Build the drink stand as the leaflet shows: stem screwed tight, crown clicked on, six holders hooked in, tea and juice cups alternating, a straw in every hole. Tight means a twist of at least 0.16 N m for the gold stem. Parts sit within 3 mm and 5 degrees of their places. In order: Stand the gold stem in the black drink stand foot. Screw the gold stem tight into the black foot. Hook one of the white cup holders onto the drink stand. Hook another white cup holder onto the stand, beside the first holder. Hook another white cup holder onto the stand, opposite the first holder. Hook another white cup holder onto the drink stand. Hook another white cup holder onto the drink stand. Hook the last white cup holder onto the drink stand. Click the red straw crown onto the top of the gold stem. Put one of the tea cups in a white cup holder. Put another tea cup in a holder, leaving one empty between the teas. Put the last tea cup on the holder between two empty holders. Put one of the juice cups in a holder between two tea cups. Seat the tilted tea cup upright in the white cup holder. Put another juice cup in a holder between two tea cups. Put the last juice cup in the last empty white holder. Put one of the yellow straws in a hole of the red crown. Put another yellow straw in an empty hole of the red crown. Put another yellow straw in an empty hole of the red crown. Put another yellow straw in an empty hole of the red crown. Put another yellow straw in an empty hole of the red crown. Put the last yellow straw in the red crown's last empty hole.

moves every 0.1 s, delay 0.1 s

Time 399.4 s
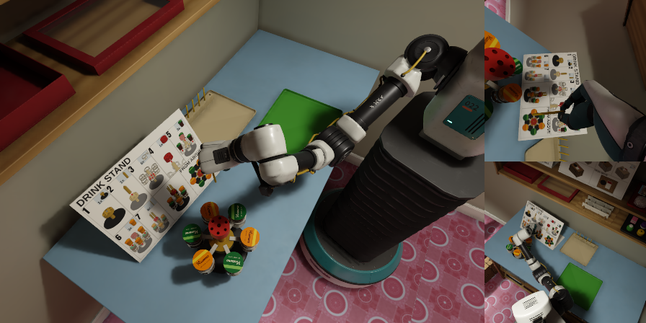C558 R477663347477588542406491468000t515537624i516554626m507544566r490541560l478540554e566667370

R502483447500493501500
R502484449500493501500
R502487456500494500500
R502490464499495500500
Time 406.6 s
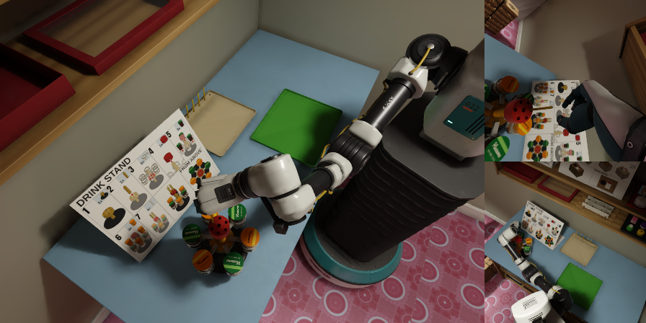C558 R478657322469588536411487456008t515530624i515563625m507544574r490542564l479539559e570656356

R502511556501503498500i500499500r500499501
R502512555501504498500r500499501
R502512555501504499500
R502511555501504500500
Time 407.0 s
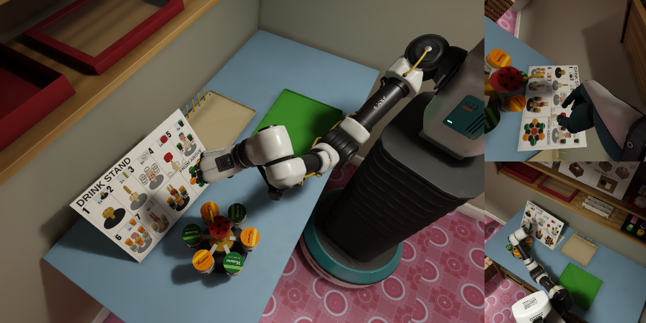C558 R478660343473588538409490460007t515531624i515563625m507544574r490541565l478539560e567666368

R502511555501504500500
R502511555500504500500
R501512555500504500500
R500512554500504500500
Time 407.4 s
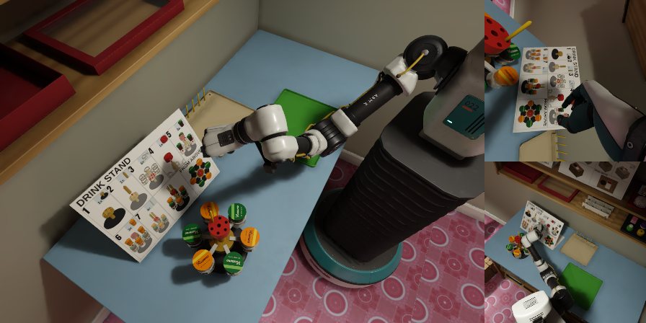C558 R478666365475588540407490465007t515531624i515562625m507544574r490541566l479539560e564675386

R498512554501504499500
R496513554501503500500
R493514553500503500500
R491516552500504500500
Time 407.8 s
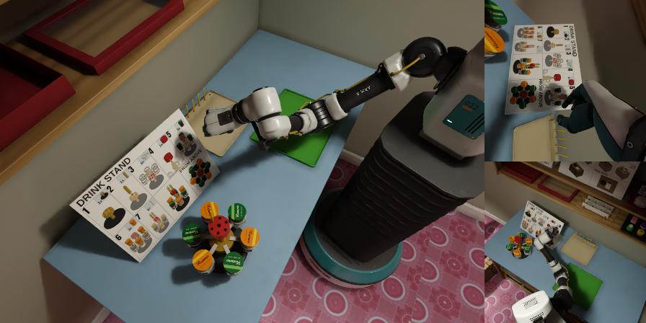C558 R477672387477588542405490469007t515531624i515562625m507544574r490541566l479539560e562678412

R488516551500504500500
R486518551500503500500
R484518550500503500500
R483518549500503500500
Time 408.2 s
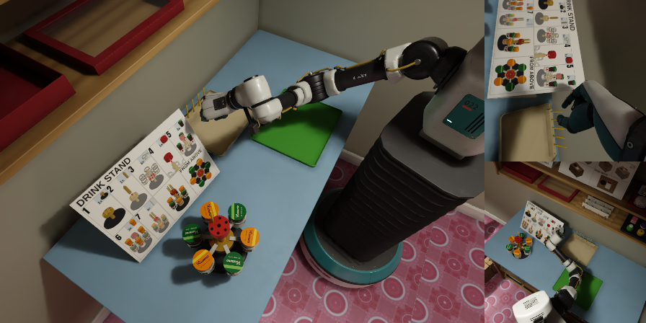C558 R472679408480588543404490474007t515531624i515562625m507544574r490541566l479539560e563670440

R482518548500504501500
R482518548500503501500
R482519548500503500500
R481519549500503500500
